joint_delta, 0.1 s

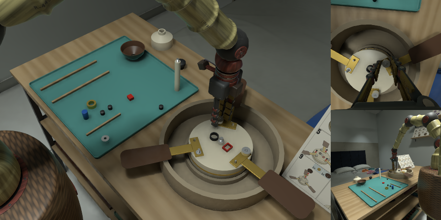R joints 10 31 32 76 0 41 69, 667 -109 95, 1 0 -100, 98 19 1, 32. Torso joints 254. Base. Camera 135 -542 868, 40 54 -74, 79 -61 -1

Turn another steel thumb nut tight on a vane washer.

R501502498497501504202500 B500500500
